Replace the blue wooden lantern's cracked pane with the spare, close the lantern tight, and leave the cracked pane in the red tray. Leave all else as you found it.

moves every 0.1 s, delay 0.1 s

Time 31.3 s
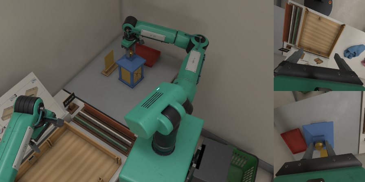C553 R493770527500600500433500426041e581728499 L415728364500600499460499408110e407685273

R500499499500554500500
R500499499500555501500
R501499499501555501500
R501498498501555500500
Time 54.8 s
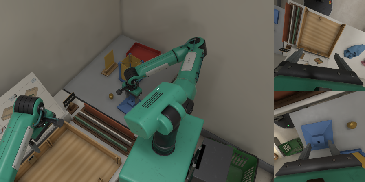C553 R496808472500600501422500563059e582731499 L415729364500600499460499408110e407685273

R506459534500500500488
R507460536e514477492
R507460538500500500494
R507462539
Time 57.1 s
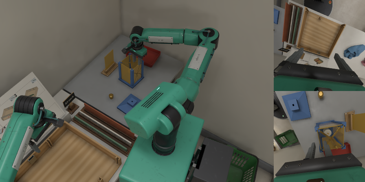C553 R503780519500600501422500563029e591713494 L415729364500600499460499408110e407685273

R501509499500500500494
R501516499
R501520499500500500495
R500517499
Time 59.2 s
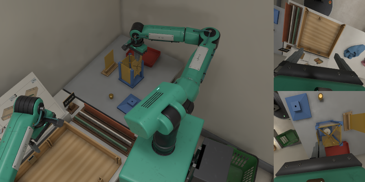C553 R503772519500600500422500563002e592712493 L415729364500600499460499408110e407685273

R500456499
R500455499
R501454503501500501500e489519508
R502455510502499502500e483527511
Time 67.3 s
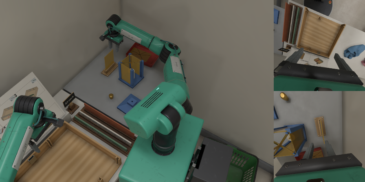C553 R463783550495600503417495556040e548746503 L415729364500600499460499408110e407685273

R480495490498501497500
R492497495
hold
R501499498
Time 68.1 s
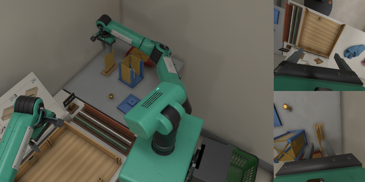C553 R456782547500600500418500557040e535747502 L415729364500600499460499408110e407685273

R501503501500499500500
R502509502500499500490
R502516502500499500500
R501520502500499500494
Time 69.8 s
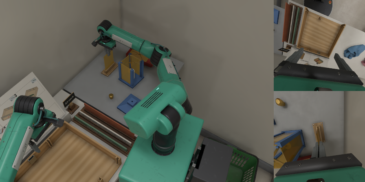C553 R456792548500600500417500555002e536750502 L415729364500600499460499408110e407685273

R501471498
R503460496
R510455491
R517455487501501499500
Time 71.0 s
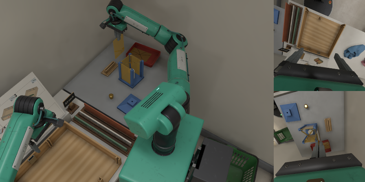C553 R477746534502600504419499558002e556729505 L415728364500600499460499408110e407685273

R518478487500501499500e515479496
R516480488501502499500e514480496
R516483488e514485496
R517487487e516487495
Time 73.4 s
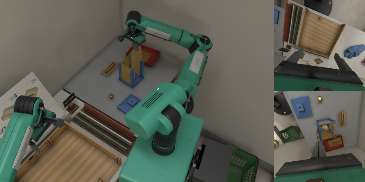C553 R501753517505600507422500563002e585727498 L415729364500600499460499408110e407686273

R500502498
R499503497
R499503497
R501503499
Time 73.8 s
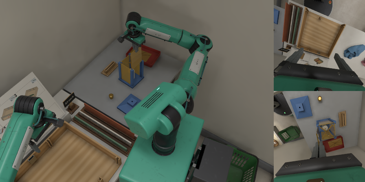C553 R501755517505600507422500563002e585727497 L415729364500600499460499408110e407686273

R503504501498500502500
R504505502496500503500
R505504503496500503500
R503502501498500502500
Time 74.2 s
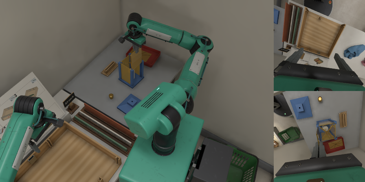C553 R502757518503600504422500563002e588729496 L415729364500600499460499408110e407686273

hold
hold
hold
R502503500500500501500
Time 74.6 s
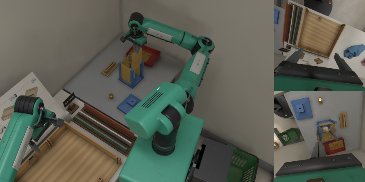C553 R502758518502600503422500563002e588729496 L415729364500600499460499408110e407686273

R503509501499500501500
R502516501
R501521500
R501526499500500500500e503506497
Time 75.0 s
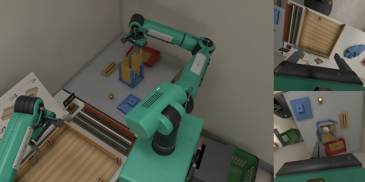C553 R503762519501600501422500563002e589730496 L415728364500600499460499408110e407686273

R501529499e503507498
R501530499
R502530499
R502531499
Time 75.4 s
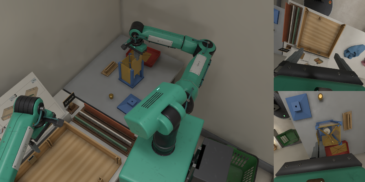C553 R503775519501600501422500563002e591733495 L415729364500600499460499408110e407686273

R501529499
R501524499
R501518499
R501513499
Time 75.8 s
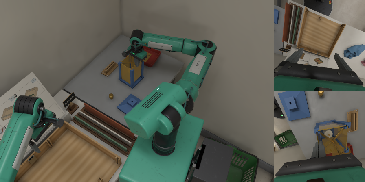C553 R503788519500600500422500563002e592733494 L415729364500600499460499408110e407686273

R501508499
R501504499
hold
hold
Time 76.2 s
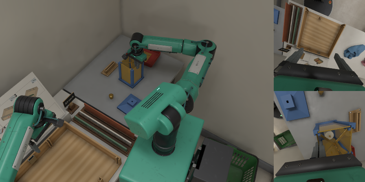C553 R503792519500600501422500563002e592733494 L415728364500600499460499408110e407686273

hold
R501501499501500500518
hold
hold
R500498498
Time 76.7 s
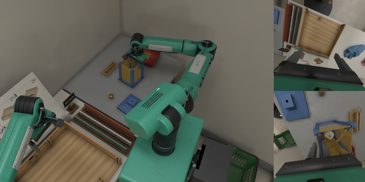C553 R503793519500600501422499563020e592733494 L415729364500600499460499408110e407686273

R500494498
R500487498
R500476498
R500464499
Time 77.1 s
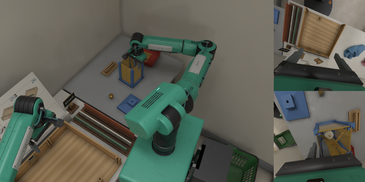C553 R503790519500600501422499563020e592733494 L415729364500600499460499408110e407686273

R500457498
R500454497
R499462493500500499540
R498476487499500499540
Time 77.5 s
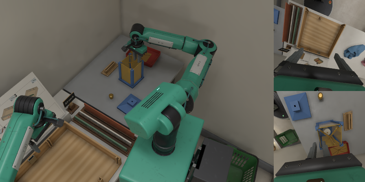C553 R503773519500600501422499563020e592732494 L415729364500600499460499408110e407686273

R497493478500500500540e498502500
R495510468500500500532e501505499
R494522461
R494530458
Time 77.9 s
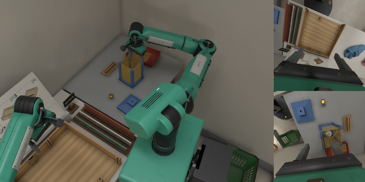C553 R501770510500600501422500563075e591732495 L415729364500600499460499408110e407686273

R494534457
R494534458499500501500
R493535459
R494536460
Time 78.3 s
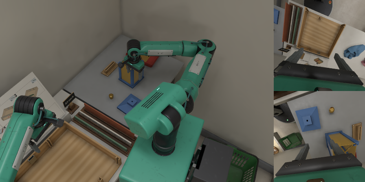C553 R499784492501600501422500563075e591732495 L415729364500600499460499408110e407686273

R494536462
R494534464
R495527469
R497518479
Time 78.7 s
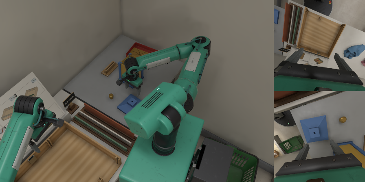C553 R496800476501600501423500563075e584729498 L415729364500600499460499408110e407686273

R499510488
R500503494
hold
hold
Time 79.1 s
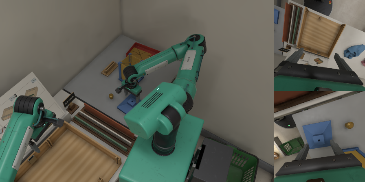C553 R496806470501600500423500563075e580727499 L415729364500600499460499408110e407686273

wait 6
R501499500
hold
hold
hold
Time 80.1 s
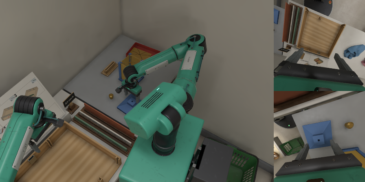C553 R496806470500600500423500563075e580728499 L415729364500600499460499408110e407686273

R501504498
R501511498500500501493
R501518498
R502522498500500500489
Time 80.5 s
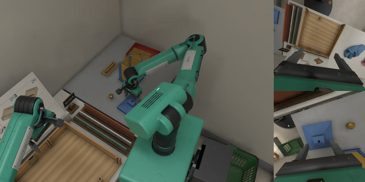C553 R496810470500600500423500563075e579728500 L415729364500600499460499408110e407686273

R501520499
R501514499
R501506498
hold
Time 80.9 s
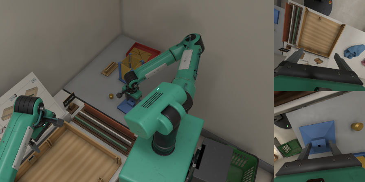C553 R496817470500600500423500563064e577728501 L415729364500600499460499408110e407686273

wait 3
R500499499
hold
hold
R500499499500500500460
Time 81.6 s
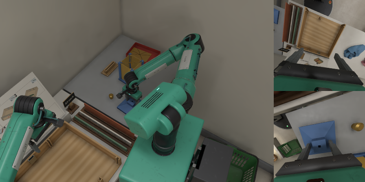C553 R496817470500600500423500563064e577728501 L415729364500600499460499408110e407686273

R500499499500500500460
R501499499500500500460
R501499499500500500490
R501498499500500500490
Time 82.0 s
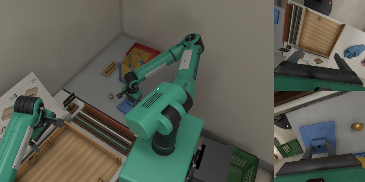C553 R496817470500600500423500563043e576728501 L415729364500600499460499408110e407686273

R500492499500500500490
R500484499
R500472500
R501460502
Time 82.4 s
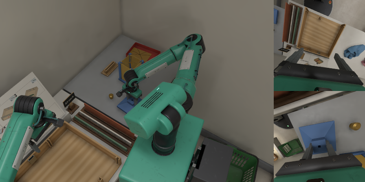C553 R496813470500600500423500563043e578728500 L415729364500600499460499408110e407686273

R501452506
R501450509
R501450510
R501449511
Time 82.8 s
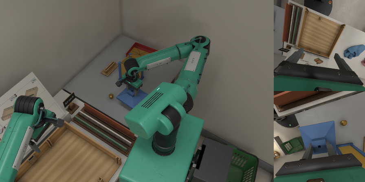C553 R496793473500600500422500563043e585729498 L415728364500600499460499408110e407686273

R500449513
R501452518
R502456525
R502461532
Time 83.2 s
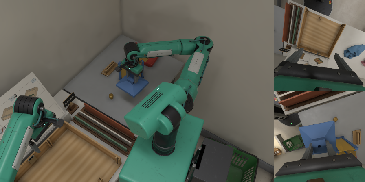C553 R496772481500600500422500563043e587728497 L415729364500600499460499408110e407686273

R502466538
R502472541
R503478544
R503484546
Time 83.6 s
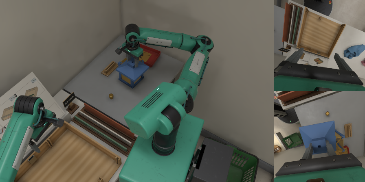C553 R497758498500600499422500563043e587728497 L415729364500600499460499408110e407686273

R503490549
R503495549
R503497547
R503498542
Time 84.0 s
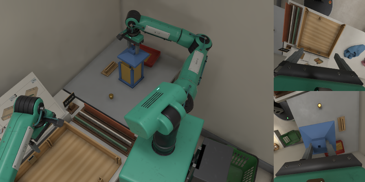C553 R498755522500600499422500563043e584726498 L415729364500600499460499408110e407686273

R502498531
R501499519
R501499508
hold
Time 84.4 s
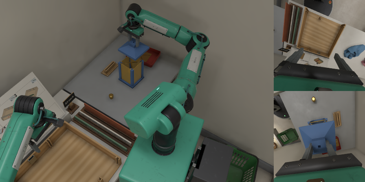C553 R498755532500600499422500563043e581725499 L415729364500600499460499408110e407686273

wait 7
R500498498
hold
hold
hold
R496499493
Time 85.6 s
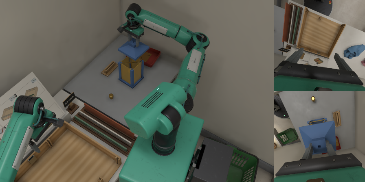C553 R498755532500600500422500563043e581725499 L415729364500600499460499408110e407686273

R491500488
R489502487
R490505488
R495507492
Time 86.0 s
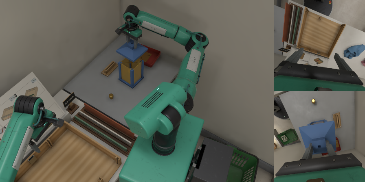C553 R495756529500600500422500563043e580724499 L415729364500600499460499408110e407686273

R499508496
R501509498
R501510498
R501515498
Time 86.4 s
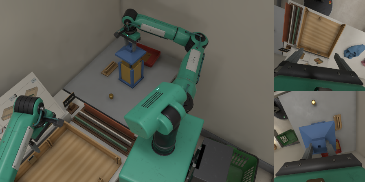C553 R493760527500600500422500563043e580725499 L415729364500600499460499408110e407686273

R500520499
R500524499
R501526499
R501521498
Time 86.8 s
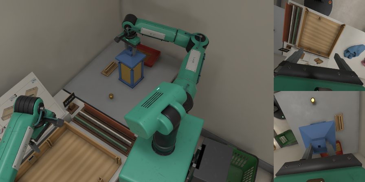C553 R493769527500600500422500563043e581726499 L415729364500600499460499408110e407686273

R501513498
R500509498
R500507499
hold
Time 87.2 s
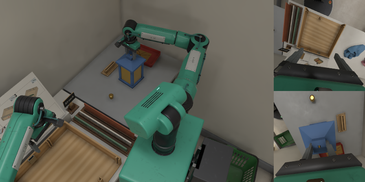C553 R493777527500600500422500563043e582726499 L415729364500600499460499408110e407686273

hold
R501499498
hold
R501499498500500500519
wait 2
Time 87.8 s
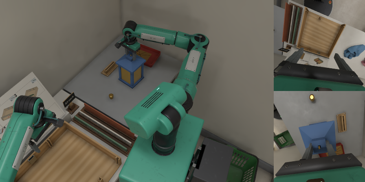C553 R493778527500600500422500563056e582727499 L415729364500600499460499408110e407686273

R500499499
R500498499
R500491499
R500482498
